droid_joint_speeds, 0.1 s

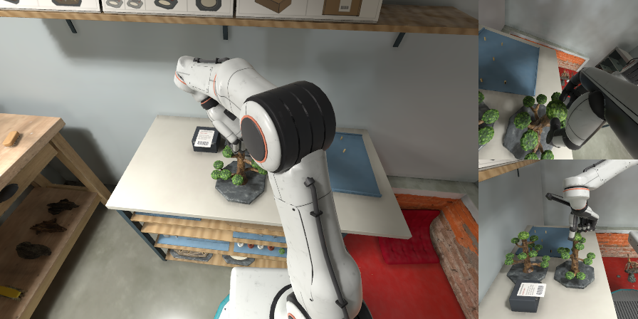R joints -31 29 82 -65 123 113, 559 168 236, 11 -6 -99, -50 -87 0, 26, tips 23 33 156, 23 100 158, 9 61 102, -14 57 91, -30 56 82. Torso joints 573. Base. Camera 19 160 786, 65 2 -76, 3 -100 0

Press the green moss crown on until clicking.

[0.01, 0.00, 0.00, 0.00, -0.01, 0.00, 0.91, 0.000, 0.000, 0.000, 0.000, 0.000, 0.000, 0.000, 0.005, -0.011, 0.000, 0.007, -0.009, -0.004, 0.013, -0.010, 0.000, 0.000, 0.000, 0.00]
